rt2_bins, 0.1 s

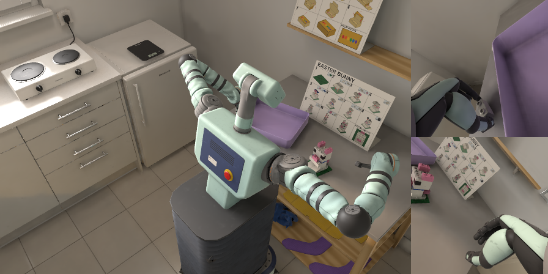R 385 -415 212, -2 -1 -100, 98 18 -2, 24, tips 13 21 104, 18 57 105, 4 58 106. L 430 410 20, 0 0 -100, -67 -74 0, 20, tips 12 -17 104, 12 -61 105, 5 -37 54. Base. Camera -619 -704 1298, 42 58 -70, 78 -63 -5

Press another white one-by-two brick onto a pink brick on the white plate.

0 128 128 128 128 128 128 179 128 128 128 128 128 128 128 128 128 128 128 134 128 128 128 173 128 129 128 128 127 128 128 128 130 128 128 128
